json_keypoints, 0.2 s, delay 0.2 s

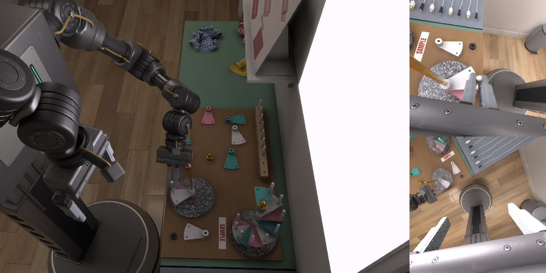R 369 -118 575, 0 0 -100, 0 -100 0, 110. L 389 132 123, 9 -66 -75, -99 -14 0, 8. Base. Camera 651 -323 1140, -17 54 -82, 96 29 -1
{"right": {"points": [368.6, -118.0, 695.2, 368.7, -53.0, 575.2, 368.6, -183.0, 575.2]}, "left": {"points": [378.4, 211.6, 213.0, 375.4, 130.5, 123.5, 403.5, 134.4, 123.5]}, "base": [0.0, 0.0, 0.000]}

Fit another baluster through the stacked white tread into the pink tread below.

{"right": {"points": [368.8, -117.8, 695.1, 368.8, -52.8, 575.1, 368.7, -182.8, 575.1]}, "left": {"points": [379.2, 210.7, 202.5, 380.3, 130.2, 112.9, 400.5, 133.0, 113.0]}, "base": [-0.2, 0.0, 0.000]}
